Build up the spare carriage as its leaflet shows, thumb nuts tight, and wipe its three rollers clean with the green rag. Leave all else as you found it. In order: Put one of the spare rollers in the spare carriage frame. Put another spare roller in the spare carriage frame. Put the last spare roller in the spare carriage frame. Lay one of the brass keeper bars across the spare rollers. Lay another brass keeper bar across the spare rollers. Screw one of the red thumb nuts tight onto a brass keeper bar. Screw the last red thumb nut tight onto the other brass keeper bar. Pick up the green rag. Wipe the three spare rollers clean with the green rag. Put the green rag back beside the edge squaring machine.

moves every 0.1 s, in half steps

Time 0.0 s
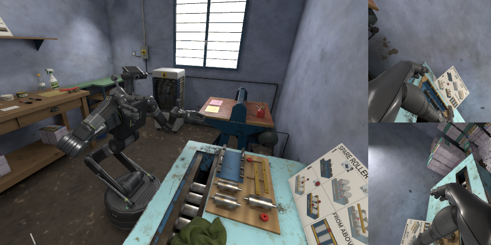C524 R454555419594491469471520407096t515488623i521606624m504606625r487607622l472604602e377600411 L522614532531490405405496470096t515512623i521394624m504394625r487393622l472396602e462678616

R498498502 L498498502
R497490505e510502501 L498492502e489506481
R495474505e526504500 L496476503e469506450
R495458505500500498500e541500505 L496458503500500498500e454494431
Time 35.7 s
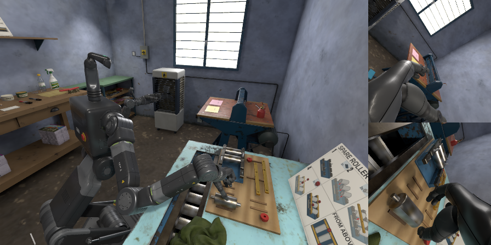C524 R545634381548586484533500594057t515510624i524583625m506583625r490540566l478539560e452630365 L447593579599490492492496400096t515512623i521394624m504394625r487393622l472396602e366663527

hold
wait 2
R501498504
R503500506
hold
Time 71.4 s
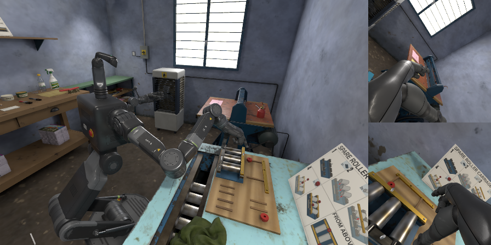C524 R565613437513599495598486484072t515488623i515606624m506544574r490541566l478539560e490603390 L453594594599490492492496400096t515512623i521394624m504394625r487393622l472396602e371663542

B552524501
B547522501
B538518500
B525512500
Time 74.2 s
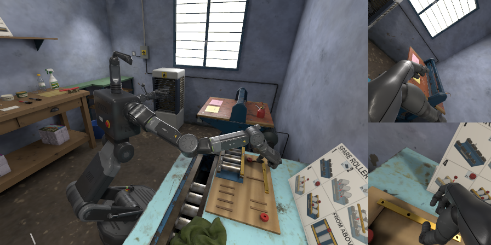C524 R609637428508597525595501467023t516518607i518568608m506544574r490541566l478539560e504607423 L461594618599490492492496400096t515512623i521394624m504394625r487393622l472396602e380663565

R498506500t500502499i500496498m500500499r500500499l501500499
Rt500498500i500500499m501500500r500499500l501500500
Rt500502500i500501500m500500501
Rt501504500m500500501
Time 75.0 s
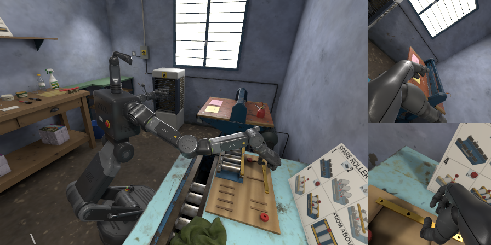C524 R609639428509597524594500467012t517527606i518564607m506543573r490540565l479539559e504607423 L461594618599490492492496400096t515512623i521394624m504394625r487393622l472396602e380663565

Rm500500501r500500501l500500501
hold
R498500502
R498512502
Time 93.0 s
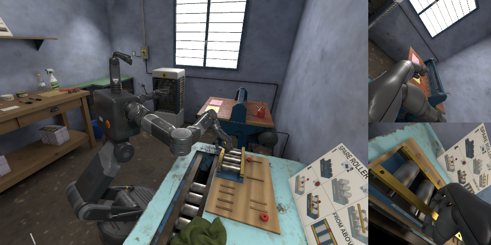C524 R556636454491596473594500467004t518533606i518559608m507545562r490543556l478542550e495591407 L461594618599490492492496400096t515512623i521394624m504394625r487393622l472396602e380663565

R500500502506498497500
R500506502512498496500
R498508502
R498508500
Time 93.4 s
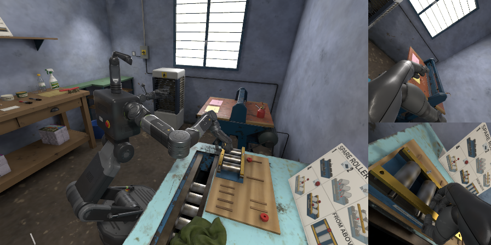C524 R556638454492597478595500468004t518533606i518559608m507545562r490543556l478542550e493594406 L461594618599490492492496400096t515512623i521394624m504394625r487393622l472396602e380663565

R498508502
R498508502
hold
hold
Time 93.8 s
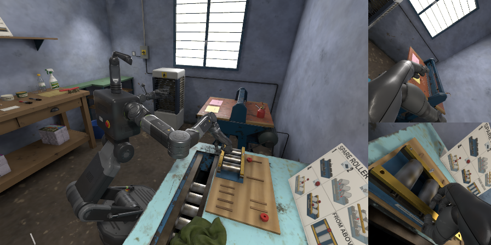C524 R556640454492597478595500468004t518533606i518559608m507545562r490543556l478542550e493594406 L461594618599490492492496400096t515512623i521394624m504394625r487393622l472396602e380663565

hold
R498496502
R498500502t499505498i501493496
Rt500502499i501497499
Rt500499500i500501500
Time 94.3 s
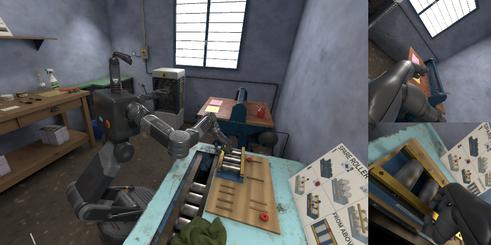C524 R556640454493597478595500468005t518533607i518559608m507545562r490543556l478542550e493594406 L461594618599490492492496400096t515512623i521394624m504394625r487393622l472396602e380663565

hold
Rt500498500i499502500
Rt500495500i499506500m500499502r500499501l500499501
Rt500496500i499507500
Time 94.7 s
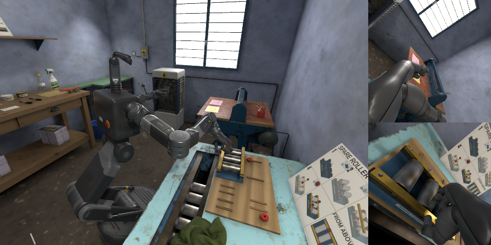C524 R556640454493597478595500468007t518531607i518561608m507545563r490543556l478542551e493594406 L461594618599490492492496400096t515512623i521394624m504394625r487393622l472396602e380663565

Rt500498500i499506500
Rr500500501
Ri500502500
hold
hold
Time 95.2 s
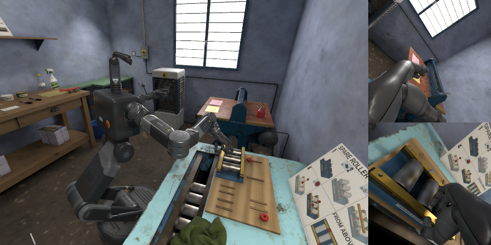C524 R556641454492597478595500468013t518528607i517568608m507544564r490542557l478541551e493594406 L461594618599490492492496400096t515512623i521394624m504394625r487393622l472396602e380663565

R500482500
R498462500i500500501
R498442502i500498500m500500503r500500502l501499502e502492500
R498434502m500500506r500500504l501499505e504488501
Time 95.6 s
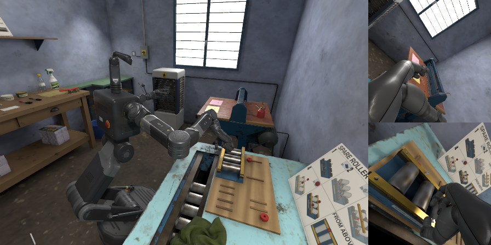C524 R556634454493597479595500468013t518528607i517568608m507544565r490542558l478541552e493593406 L461593618599490492492496400096t515512623i521394624m504394625r487393622l472396602e380663565

R498442502m500500506r500499504l501499505
R498458502m500500506r500500503l500499502
R500474502r500500502l500500502
Rm500500503r500500502l500500502
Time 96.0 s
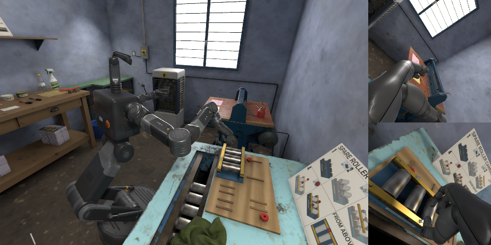C524 R556625454493597479595500468012t518528607i517566608m507544573r490542562l478539556e494592407 L461594618599490492492496400096t515512623i521394624m504394625r487393622l472396602e380663565

hold
Rr500500502l500500502
Rr500499501
Rt500498504i500504506m499500504r500499501
Rt500487513i500516515m498505522r500499501
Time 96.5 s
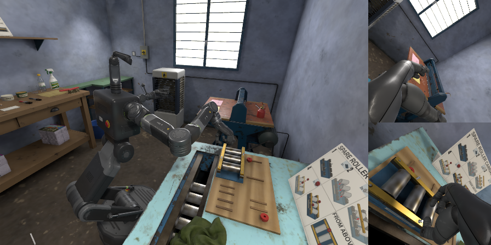C524 R556625454492597478595500468015t518527609i517569612m506543577r490541565l478540559e494592407 L461594618599490492492496400096t515512623i521394624m504394625r487393622l472396602e380663565

Rt499473517i502530516m498522541
Rt498466512i504530509m501554544r500499501
Rt498473503i505519501m503553528
Ri504509499m501539508
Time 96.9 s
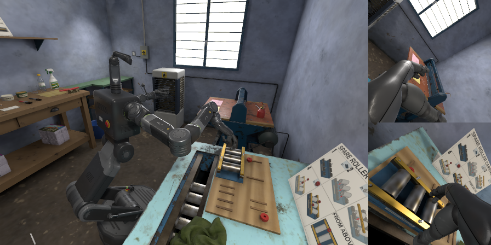C524 R556625454492597478595500468094t516491624i522604625m507595626r490540566l478540559e494592407 L461594618599490492492496400096t515512623i521394624m504394625r487393622l472396602e380663565

Rm500517499
Ri501501500
Rt499499500m500503500
Rt499502501i500499501m500498501
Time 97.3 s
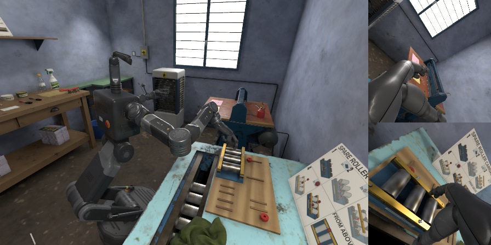C524 R556625454492597478595500468096t515487623i523606624m506606625r490540566l478540559e494592407 L461594618599490492492496400096t515512623i521394624m504394625r487393622l472396602e380663565

R504498501502494500500t500511501i500493501m500492500
R512496502502488500500t500512501i500488501m500488500
R525496503504480499500t500511501i500490500m500488500
R535494505506472501500t500511500m500488500
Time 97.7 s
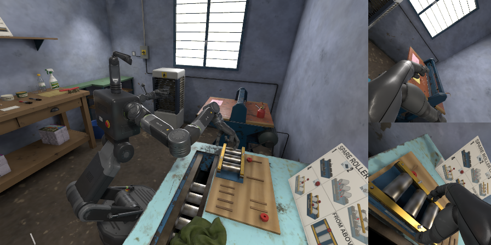C524 R560625454494598480598501478077t515501625i523592626m506593625r490540566l478540559e494592406 L461594618599490492492496400096t515512623i521394624m504394625r487393622l472396602e380663565

R543494504506466501500t500513500i501493499m500488500
R545494506508464501500t500511500i501490500m500488500
R543496506508464501500t500511500i500489500m500489500
R543496506508464501500t500503500i500489500m500495500
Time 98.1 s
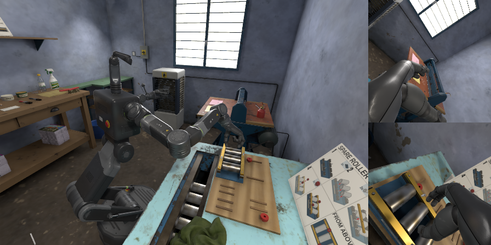C524 R569624455497599484600503504049t515515625i524581626m506578625r490540566l478540559e493593406 L461594618599490492492496400096t515512623i521394624m504394625r487393622l472396602e380663565

R545494506508462501500t500502500i500495500m500496500
R547494506508462501500t500502500i500496500
R545494504506464501500t500499500i500499500m500499500
R545494504506464501500t500505499i500496499m500497499r500500499l501500500
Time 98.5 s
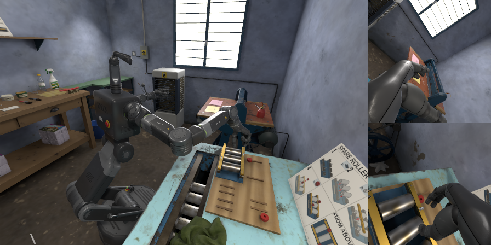C524 R579624456499599489595504531045t515516625i524576626m506576625r490540566l478540559e495591407 L461594618599490492492496400096t515512623i521394624m504394625r487393622l472396602e380663565

R545494506508464501500t500502500i500499500m500499500r500501500
R545496506508464501500t500505500i500498500m500498500
R545496504508462501500t499500500i500501500m500501500r500500501
R543494504508462501500t500499500m500501500
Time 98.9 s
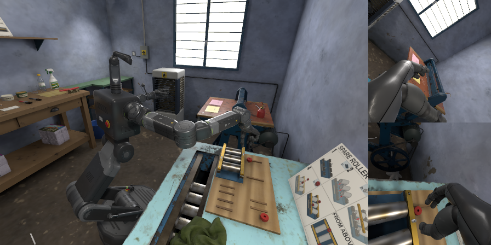C524 R588623457500600494585503552039t515520624i524574625m506574625r490540566l479540559e499585412 L461594618599490492492496400096t515512623i521394624m504394625r487393622l472396602e380663565

R541498505508464501500
R537504503508464501500
R529526504506472499500
R523554505504484497500
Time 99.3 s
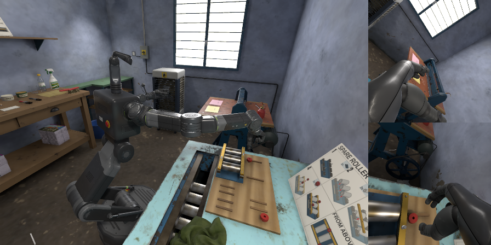C524 R597627458500600499569501572042t515518624i524575625m506575625r490540566l479540559e506577421 L461594618599490492492496400096t515512623i521394624m504394625r487393622l472396602e380663565

R514564502
R506556499e510504517
R498532500500500500500e505498509
R496510503
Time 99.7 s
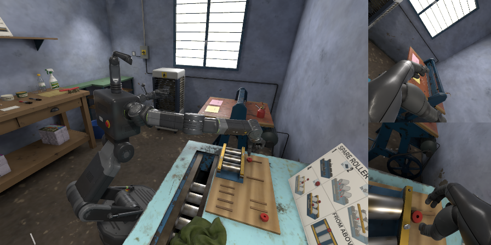C524 R598637457500600499568501573042t515518624i524575625m506575625r490540566l479540559e508578425 L461593618599490492492496400096t515512623i521394624m504394625r487393622l472396602e380663565

R496498503
hold
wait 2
R498512500
R498526502
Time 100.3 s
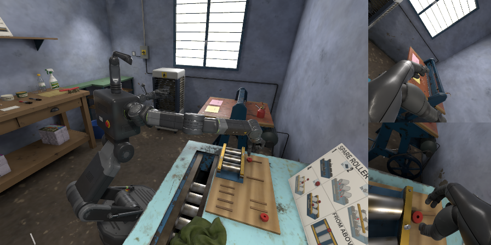C524 R598638458500600500568500573042t515518624i524575625m506575625r490540566l479540559e509578425 L461594618599490492492496400096t515512623i521394624m504394625r487393622l472396602e380663565

R496532503
R498528500
R496526501
R498524500
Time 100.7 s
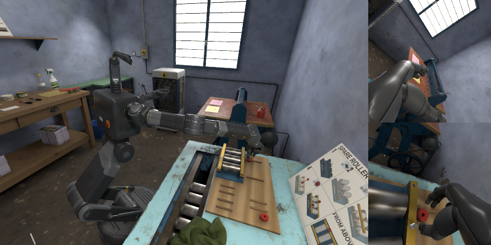C524 R598644458500600499568501573042t515518624i524575625m506575625r490540566l479540559e509580426 L461594618599490492492496400096t515512623i521394624m504394625r487393622l472396602e380663565

R498524500
R498522500
R496512501
hold
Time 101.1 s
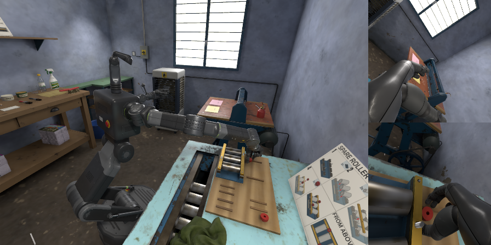C524 R598650458500600499568500573042t515518624i524575625m506575625r490540566l479540559e510581427 L461594618599490492492496400096t515512623i521394624m504394625r487393622l472396602e380663565

R496498501
Rt500503500i500498500m500498500
Rt500505500i500496500m500496500
Ri500496500m500496500
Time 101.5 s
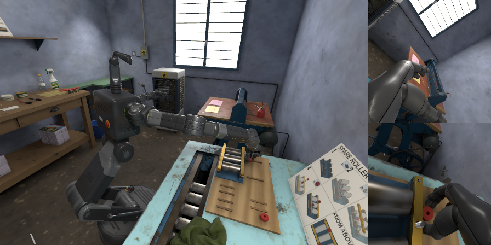C524 R598650458500600500568500573036t515521624i524572625m506573625r490540566l479540559e510581427 L461594618599490492492496400096t515512623i521394624m504394625r487393622l472396602e380663565

Rt500504500i500496500m500496500
Rt500504500i500496500m500496500
Rt500504500i500496500m500496500
Rt500504500i500496500m500496500
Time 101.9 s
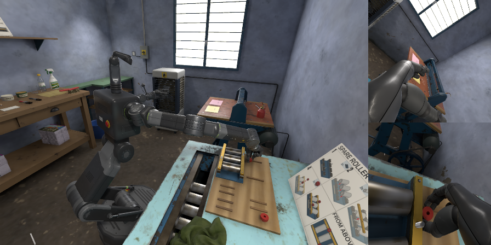C524 R598650458500600500568500573027t515526624i524568625m506568625r490540566l479540559e510581427 L461594618599490492492496400096t515512623i521394624m504394625r487393622l472396602e380663565

Rt500504500i500496500m500496500
Rt499500500i500498500m500496500
Rt500499500i500501500m500496501
Rm500496501
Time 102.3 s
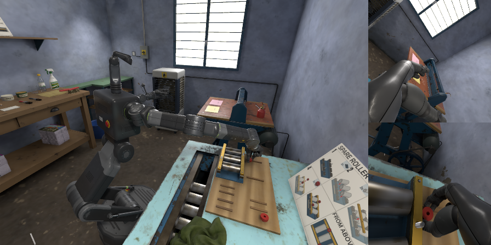C524 R598650458500600500568500573025t515525625i524567625m506565625r490540566l479540559e510581427 L461594618599490492492496400096t515512623i521394624m504394625r487393622l472396602e380663565

Rt501506499i499498500m500500499r500500499
Rt501511497i499495499m500499498r500500497l500500498
Rt500513497i499494499m500498498
Rt500508498i500496499r500500497l500500497
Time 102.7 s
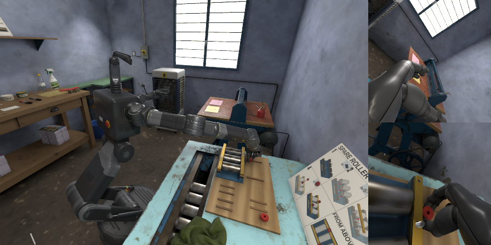C524 R598650458500600500568500573022t515528624i524566626m506565625r490540564l479540558e510581427 L461594618599490492492496400096t515512623i521394624m504394625r487393622l472396602e380663565

Ri500495499r500500497
Rl501500498
Rr500500497l501501498
hold
R498494500r500500497l500500498
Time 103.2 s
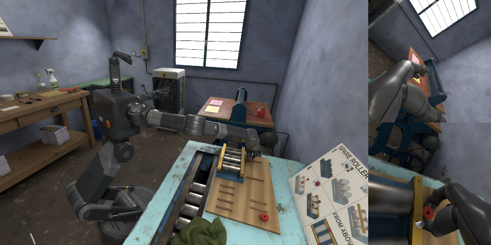C524 R598650458500600500568500573022t515528624i524566626m506565625r491540560l479540555e510581427 L461594618599490492492496400096t515512623i521394624m504394625r487393622l472396602e380663565

R498474502t502508498l500500498
R498450502m500496499r499501498l500500498
R496422503i499494498r499501498l500501498e491474491
R494406499e488468489
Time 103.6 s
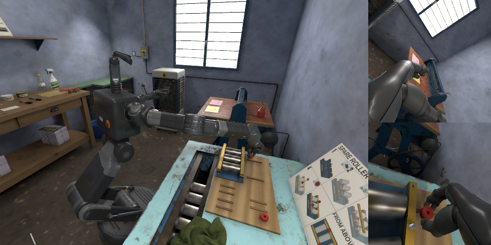C524 R598641458500600500568500573022t515528624i524566626m506565625r490541558l479541552e509578426 L461594618599490492492496400096t515512623i521394624m504394625r487393622l472396602e380663565

R484408498500506500500t501509498r500501499l500501499
R471428494500514500500t501511498r500502499
R458454488500526502500
R454478486500532502500
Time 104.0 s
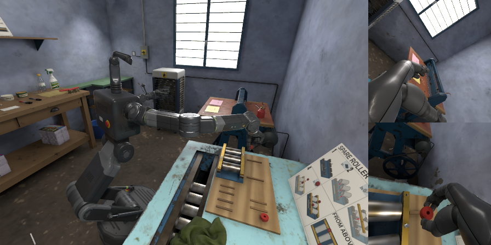C524 R593626456500600500575500566022t515528624i524566625m506565625r490542556l478542551e503578416 L461594618599490492492496400096t515512623i521394624m504394625r487393622l472396602e380663565

R460494491500532500500
R469502494500526498500
R479516497
R488526498498506500500
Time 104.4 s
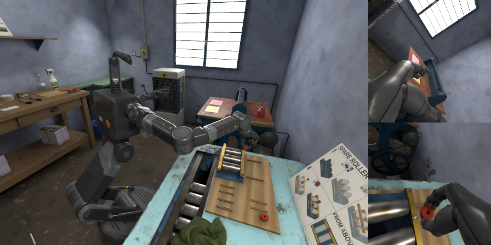C524 R587627455501600500586499551022t515528624i524566625m506565625r490542556l478542551e497592409 L461594618599490492492496400096t515512623i521394624m504394625r487393622l472396602e380663565

R494520501
hold
hold
R498496500
R498498500
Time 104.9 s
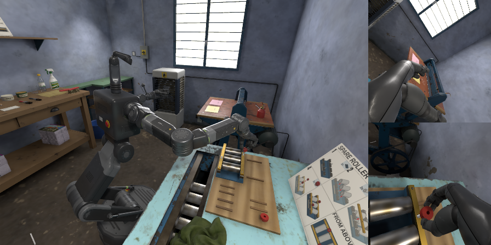C524 R586630454500600499586500551022t515528624i524566625m506565625r490542556l478542551e496593409 L461594618599490492492496400096t515512623i521394624m504394625r487393622l472396602e380663565

R498504500500498500500
R498510500502498500500
R498512498
R498512500
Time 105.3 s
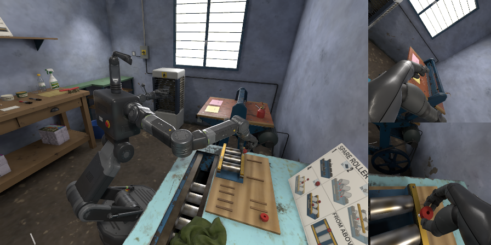C524 R586632454500600500586500551022t515528624i524566625m506565625r490542556l478542551e496594409 L461594618599490492492496400096t515512623i521394624m504394625r487393622l472396602e380663565

R498510502
R496510503
R498506500
R498502500
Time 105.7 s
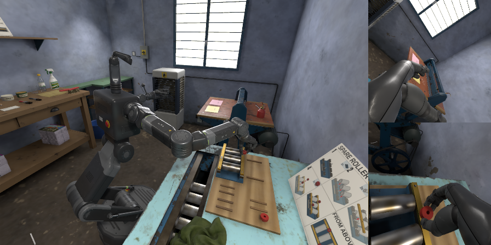C524 R586635454500600501586500551022t516529624i524566625m506565625r490542556l478542551e496595409 L461594618599490492492496400096t515512623i521394624m504394625r487393622l472396602e380663565

Ri498493498m500496498
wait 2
Rt501508498i499494499m500497499
R498498500500508500500t501506498m500498499
R498498500500522500500
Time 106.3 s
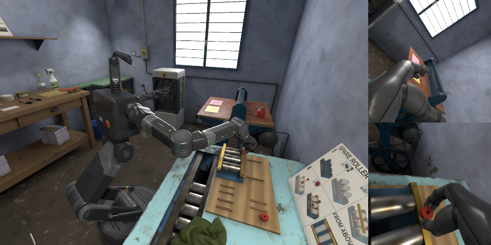C524 R586635454500600501587500550022t515528624i524566625m506565624r490542556l478542551e496595409 L461594618599490492492496400096t515512623i521394624m504394625r487393622l472396602e380663565

R498498500500534500500
R498498500500540500500
R498498500500540500500
R498498500498538500500
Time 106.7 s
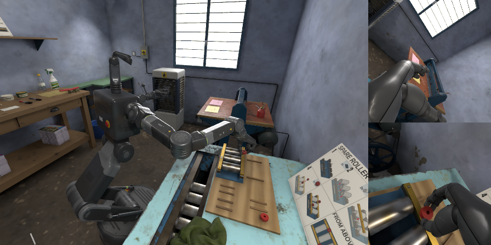C524 R586635454500600501597499525022t515528624i524566625m506565624r490542556l478542551e495596408 L461594618599490492492496400096t515512623i521394624m504394625r487393622l472396602e380663565

R498498500498538500500
R498498500500538500500
R498498500500538500500
R498498500500538500500
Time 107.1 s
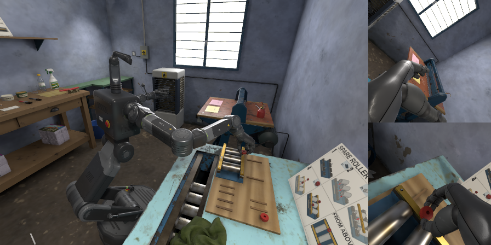C524 R586635454500600501600500498022t515528624i524566625m506564624r490542556l478542551e497593409 L461594618599490492492496400096t515512623i521394624m504394625r487393622l472396602e380663565

R498498500500540500500
R498496500500540500500
R498498500500538500500
R498498500500538500500t501508498m500499500
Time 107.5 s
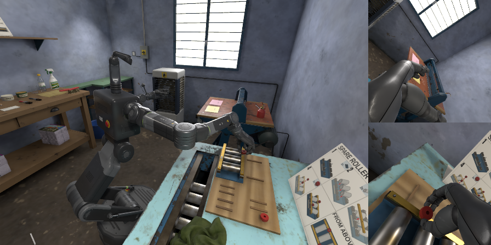C524 R586635454501600501596500474022t515528624i524566625m506564624r490542556l478542551e499585412 L461594618599490492492496400096t515512623i521394624m504394625r487393622l472396602e380663565

R496498501500538500500t501510498m500498500
R496498501500538500500e520460528
R498498500500538500500t501511498
R498498500500538500500t501510498i499494498
